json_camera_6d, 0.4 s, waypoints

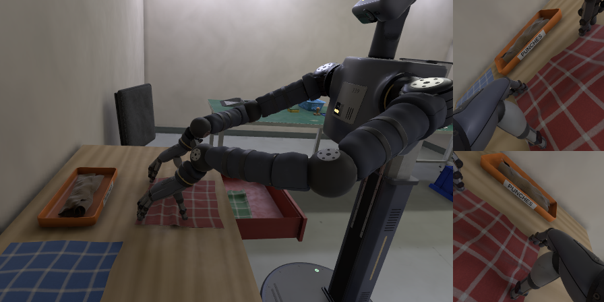R -209 102 979, -9 93 36, -99 -4 -16, 96, tips 15 -12 123, 21 106 124, 4 106 125, -13 107 122, -28 101 104. L -179 182 780, -10 93 36, 99 10 1, 96, tips 15 12 123, 21 -106 124, 4 -106 125, -13 -107 122, -28 -103 103. Base. Camera 1279, 9 -93 -36
{"right": {"position": [-0.209, 0.102, 0.979], "rotation": [0.134, 0.371, -0.919, -0.987, -0.037, -0.159], "gripper": 0.096, "thumb": [0.015, -0.012, 0.123], "index": [0.021, 0.106, 0.124], "middle": [0.004, 0.106, 0.125], "ring": [-0.013, 0.107, 0.122], "little": [-0.028, 0.101, 0.104]}, "left": {"position": [-0.179, 0.182, 0.780], "rotation": [0.029, -0.357, 0.934, 0.995, 0.100, 0.007], "gripper": 0.096, "thumb": [0.015, 0.012, 0.123], "index": [0.021, -0.106, 0.124], "middle": [0.004, -0.106, 0.125], "ring": [-0.013, -0.107, 0.122], "little": [-0.028, -0.103, 0.103]}, "base": [0.000, 0.000, 0.000]}

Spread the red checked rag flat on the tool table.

{"right": {"position": [-0.224, 0.102, 0.978], "rotation": [0.134, 0.370, -0.919, -0.987, -0.033, -0.157], "gripper": 0.096, "thumb": [0.015, -0.012, 0.123], "index": [0.021, 0.106, 0.124], "middle": [0.004, 0.106, 0.125], "ring": [-0.013, 0.107, 0.122], "little": [-0.029, 0.104, 0.102]}, "left": {"position": [-0.190, 0.181, 0.779], "rotation": [0.030, -0.356, 0.934, 0.996, 0.091, 0.003], "gripper": 0.096, "thumb": [0.015, 0.012, 0.123], "index": [0.021, -0.106, 0.124], "middle": [0.004, -0.107, 0.125], "ring": [-0.012, -0.107, 0.122], "little": [-0.028, -0.105, 0.102]}, "base": [0.000, 0.000, 0.000]}
